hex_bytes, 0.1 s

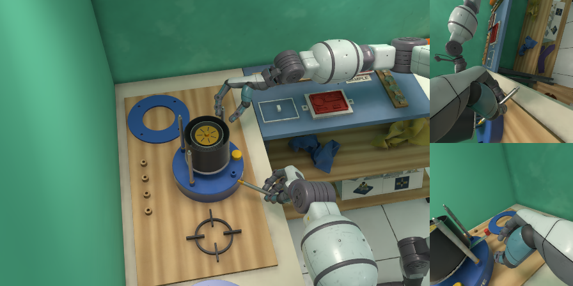R 28 1134 950, -43 64 -63, -83 0 56, 29, tips 22 33 153, 30 82 155, 6 83 154. L 155 1164 665, -57 82 10, -28 -8 -96, 5, tips 22 -45 153, 29 -71 154, 6 -71 154. Base. Camera 2049, -1 81 59, 100 1 0

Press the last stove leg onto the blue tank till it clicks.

800800800800800800C1E8008008008008008008008008007DA7F77D581388973EFFF800800800800800800800800800800800800
